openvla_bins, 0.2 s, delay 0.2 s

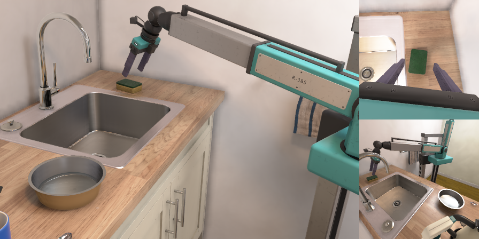R -193 -203 1713, -41 70 59, 56 -32 77, 89. Camera 787, 5 -91 -41

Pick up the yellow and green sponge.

122 144 138 128 127 127 178
